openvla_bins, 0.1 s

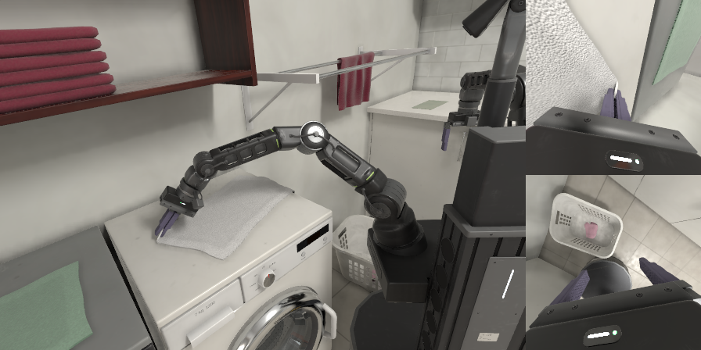R 822 -119 1165, 10 90 43, 99 -5 -14, 110. L -322 177 875, -58 79 19, -74 -42 -52, 3. Camera 1377, -10 -90 -43

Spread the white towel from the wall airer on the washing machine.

128 128 128 128 128 128 255 118 131 124 127 129 131 0
